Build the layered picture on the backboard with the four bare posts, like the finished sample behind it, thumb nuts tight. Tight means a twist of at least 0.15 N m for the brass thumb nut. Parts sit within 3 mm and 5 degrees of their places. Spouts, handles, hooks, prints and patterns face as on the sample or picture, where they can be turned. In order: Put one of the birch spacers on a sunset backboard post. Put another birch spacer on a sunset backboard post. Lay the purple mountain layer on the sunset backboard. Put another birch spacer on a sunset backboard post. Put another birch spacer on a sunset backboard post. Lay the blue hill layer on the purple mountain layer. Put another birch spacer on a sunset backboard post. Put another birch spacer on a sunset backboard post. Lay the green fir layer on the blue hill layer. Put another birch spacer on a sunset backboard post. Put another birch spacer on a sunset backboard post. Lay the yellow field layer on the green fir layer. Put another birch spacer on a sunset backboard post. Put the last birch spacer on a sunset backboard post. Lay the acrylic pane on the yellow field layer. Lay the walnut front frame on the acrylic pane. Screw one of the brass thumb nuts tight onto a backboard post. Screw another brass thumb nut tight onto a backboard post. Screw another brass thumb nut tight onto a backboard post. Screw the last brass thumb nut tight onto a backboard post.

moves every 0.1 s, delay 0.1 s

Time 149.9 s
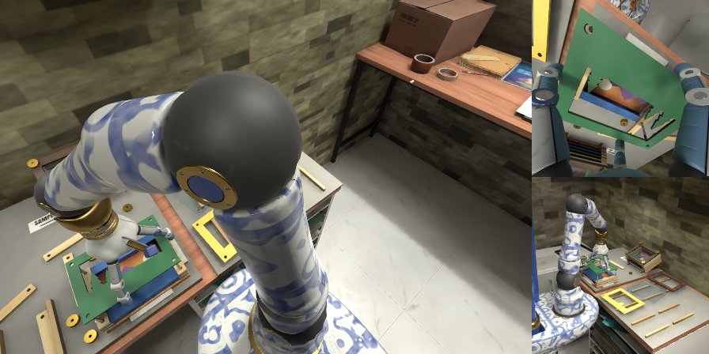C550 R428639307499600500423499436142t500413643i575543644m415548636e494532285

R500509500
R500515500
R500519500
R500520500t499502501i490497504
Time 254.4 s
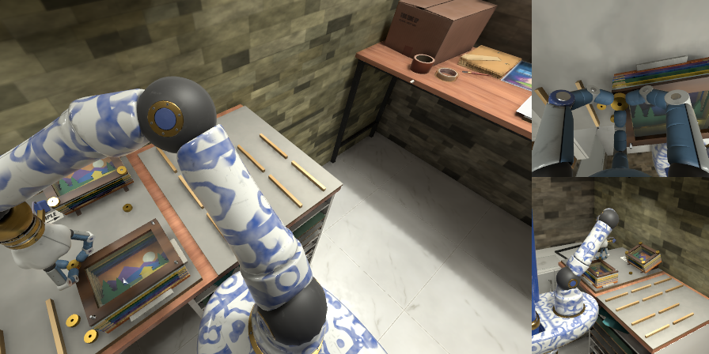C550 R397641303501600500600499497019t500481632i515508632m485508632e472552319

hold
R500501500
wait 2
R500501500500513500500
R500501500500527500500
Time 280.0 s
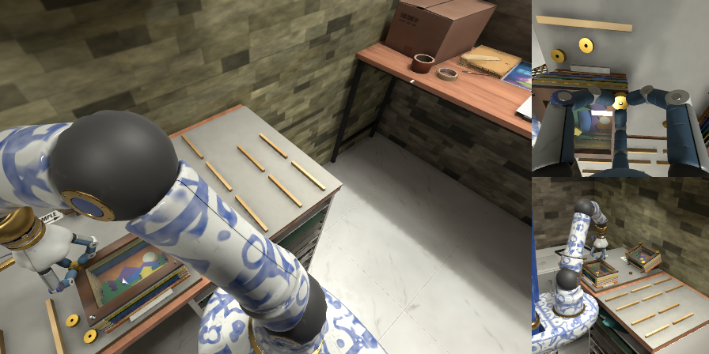C550 R397641303501600500477500597018t500483631i515509631m486509632e468543289

R500500500500546500500
R500500500501553500500t500509494i485494490m512492491
R500500500501554500500t500508496i487495492m510493493
R500500500500554500500t500507496i488496492m509493494
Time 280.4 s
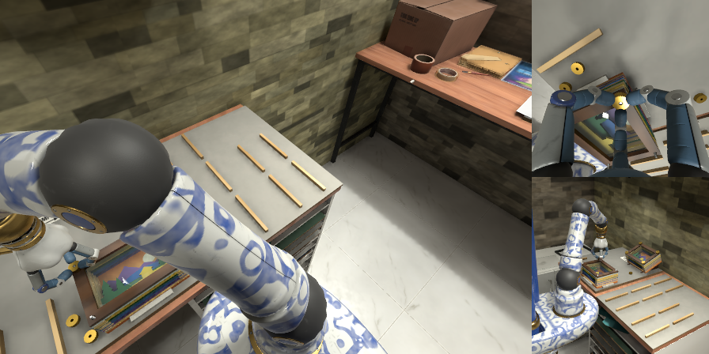C550 R397641303501600501551499586018t500483631i516509632m486509632e467543285

R500500500500554500500
R500500501500554500500
R500500501501550500500
R500500500501532500500
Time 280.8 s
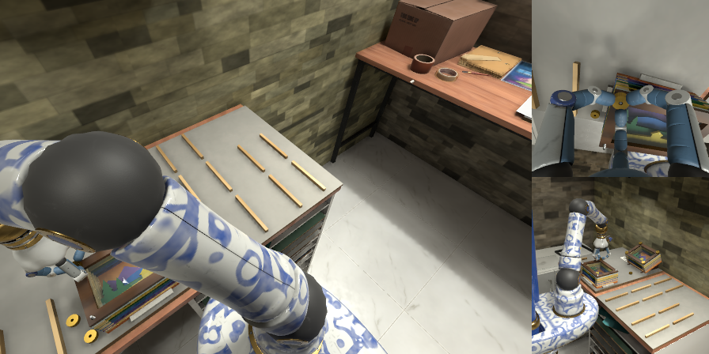C550 R397641304501600500597499524018t500483632i516508632m486509632e466543281

hold
Rt500508495i486495491m510492492
R500500500500500500500t500509494i484494489m512491491
Rt500508495i487495492m510493493
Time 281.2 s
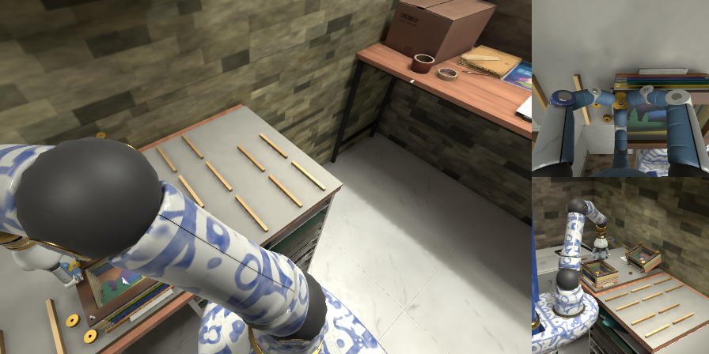C550 R397641303501600501599499514018t500483632i516508632m486509632e466543281

R500499500t500503499i495498498m504497498
Rt500499500i501500500m500501500
R500498500t500498500i501501500m499501500
R500498500500498500500t500497500i502501500m498501500
R501499500500489500500t500497500i502501500m498501500
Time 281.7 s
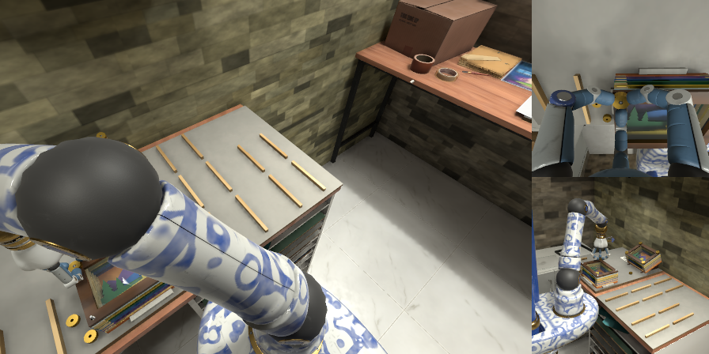C550 R397641303501600501599499515021t500482632i517509632m485510633e467543281

R501499500500477500500t500496500i503502500m496502500
R500499501500463500500m496502500
R500500501500452500500t500497500i502502500
R500500500500449500500m498500500
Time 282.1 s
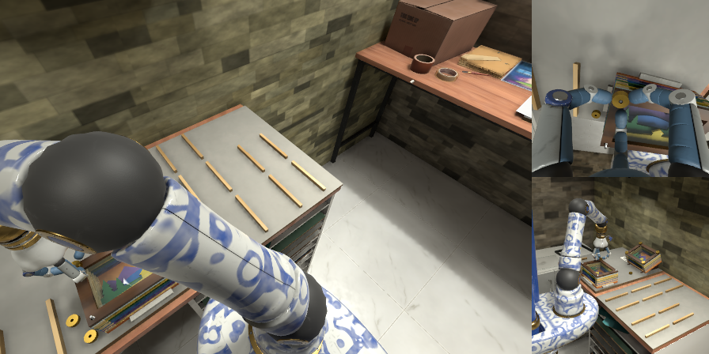C550 R397641304501600501583499555029t500478632i520511632m481512633e467543283

R500500500500448500500t500499501
R500500500499447499500
R500500500499447499500
R500500500500447500500
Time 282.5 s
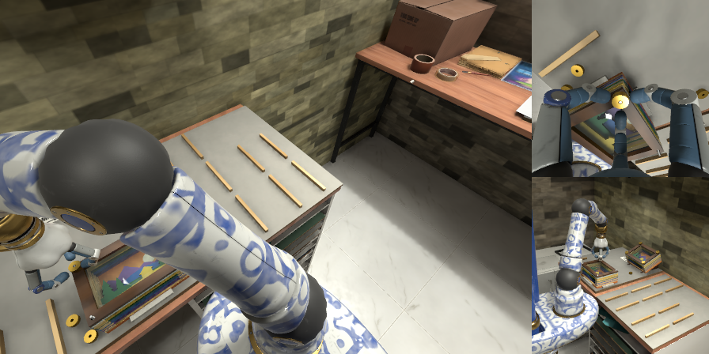C550 R397641304501600500518499598031t500476633i520512632m480512633e468543287

R500499500500448500500
R500499500500448500500
R500500500499447500500
R501500500499447500500
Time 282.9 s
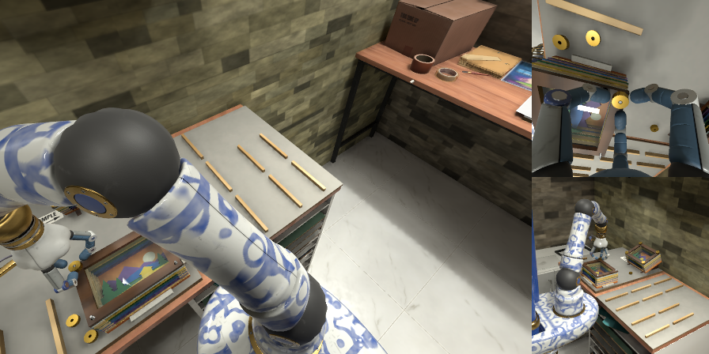C550 R397641303501600501441500581031t500476633i520512632m480512633e469543291

R500500501500446500500
R500500500500446500500
R500500500500447499500
R500500500500448499500
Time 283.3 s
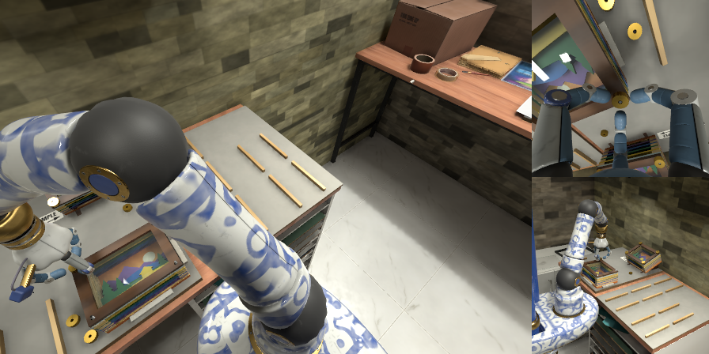C550 R397641304500600501401500512031t500476633i520512632m480512633e470543295

R500500500500447500500
R501500500500447500500
R501500500500447499500
R500500500500448499500e501504515
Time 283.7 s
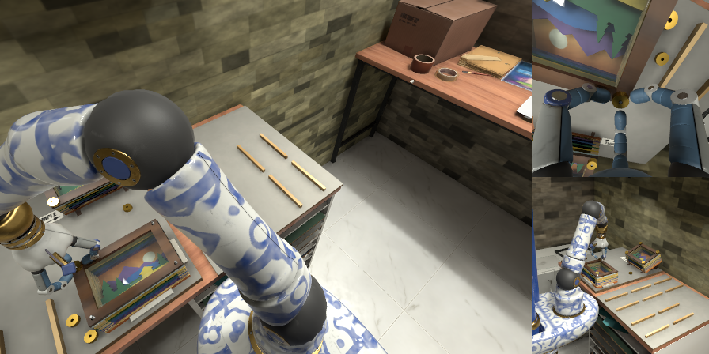C550 R397641304501600501423501436031t500476633i520512632m480512633e470544300

R500500500499447500500
R500500501499448500500
R500500500500447500500
R500500500500447500500
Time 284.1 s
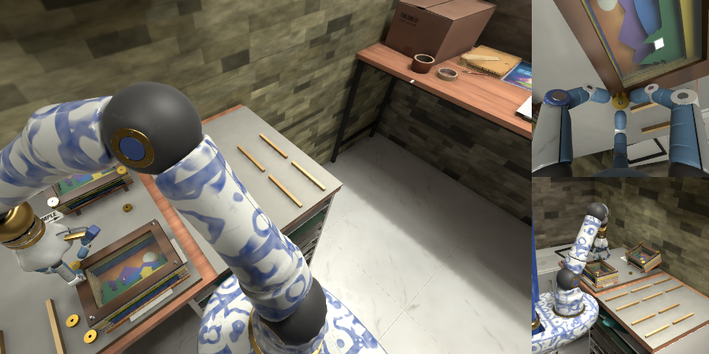C550 R397641304501600500493500400031t500476633i520512632m480512633e471546306

R501500500500448500500
R501500500500447500500
R500500500500447499500
R500500500500447499500
